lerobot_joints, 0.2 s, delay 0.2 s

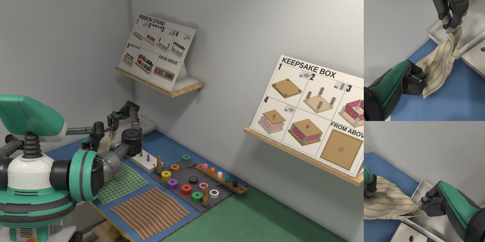R joints 106 29 -84 43 121 -61 -42, 746 -162 81, -2 20 -98, 64 75 14, 0, tips 13 42 124, 22 48 125, 4 51 125, -12 47 122, -27 49 109. L joints 108 -9 -95 64 56 -101 112, 600 -96 29, 2 1 -100, -74 -67 -2, 0, tips 15 -51 119, 21 -55 125, 5 -54 124, -13 -51 122, -28 -53 109. Torso joints 113. Base. Camera -1146 -609 1165, 88 3 -47, 4 -100 1
{"right_j1.pos": 106.3, "right_j2.pos": 29.1, "right_j3.pos": -84.3, "right_j4.pos": 42.8, "right_j5.pos": 120.8, "right_j6.pos": -61.3, "right_j7.pos": -42.4, "right_grip.pos": 0, "right_thumb_x.pos": 13.4, "right_thumb_y.pos": 41.9, "right_thumb_z.pos": 123.7, "right_index_x.pos": 21.9, "right_index_y.pos": 47.9, "right_index_z.pos": 124.9, "right_middle_x.pos": 3.7, "right_middle_y.pos": 51.1, "right_middle_z.pos": 125.1, "right_ring_x.pos": -12.4, "right_ring_y.pos": 46.8, "right_ring_z.pos": 121.8, "right_little_x.pos": -27.1, "right_little_y.pos": 49.1, "right_little_z.pos": 109.4, "left_j1.pos": 107.6, "left_j2.pos": -9.1, "left_j3.pos": -94.7, "left_j4.pos": 63.5, "left_j5.pos": 56.3, "left_j6.pos": -101.2, "left_j7.pos": 112.4, "left_grip.pos": 0, "left_thumb_x.pos": 14.8, "left_thumb_y.pos": -50.7, "left_thumb_z.pos": 119.4, "left_index_x.pos": 21.1, "left_index_y.pos": -54.9, "left_index_z.pos": 124.6, "left_middle_x.pos": 4.6, "left_middle_y.pos": -53.7, "left_middle_z.pos": 124.1, "left_ring_x.pos": -12.7, "left_ring_y.pos": -51.5, "left_ring_z.pos": 121.8, "left_little_x.pos": -27.6, "left_little_y.pos": -53.1, "left_little_z.pos": 109.2, "t1.pos": 112.7, "forward.pos": 0.0, "left.pos": 0.0, "turn_left.pos": 0.0}

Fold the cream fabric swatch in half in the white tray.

{"right_j1.pos": 106.3, "right_j2.pos": 29.0, "right_j3.pos": -84.2, "right_j4.pos": 42.7, "right_j5.pos": 120.9, "right_j6.pos": -61.3, "right_j7.pos": -42.4, "right_grip.pos": 0, "right_thumb_x.pos": 19.1, "right_thumb_y.pos": 73.4, "right_thumb_z.pos": 106.9, "right_index_x.pos": 18.8, "right_index_y.pos": 30.3, "right_index_z.pos": 115.5, "right_middle_x.pos": 4.8, "right_middle_y.pos": 41.2, "right_middle_z.pos": 119.9, "right_ring_x.pos": -12.4, "right_ring_y.pos": 46.8, "right_ring_z.pos": 121.8, "right_little_x.pos": -27.5, "right_little_y.pos": 49.9, "right_little_z.pos": 109.4, "left_j1.pos": 109.1, "left_j2.pos": -8.4, "left_j3.pos": -93.1, "left_j4.pos": 64.3, "left_j5.pos": 56.9, "left_j6.pos": -102.8, "left_j7.pos": 111.3, "left_grip.pos": 0, "left_thumb_x.pos": 18.8, "left_thumb_y.pos": -68.6, "left_thumb_z.pos": 109.3, "left_index_x.pos": 20.1, "left_index_y.pos": -38.0, "left_index_z.pos": 117.6, "left_middle_x.pos": 4.8, "left_middle_y.pos": -46.5, "left_middle_z.pos": 120.9, "left_ring_x.pos": -12.7, "left_ring_y.pos": -50.5, "left_ring_z.pos": 121.8, "left_little_x.pos": -27.6, "left_little_y.pos": -52.5, "left_little_z.pos": 109.2, "t1.pos": 112.7, "forward.pos": 0.0, "left.pos": 0.0, "turn_left.pos": 0.0}
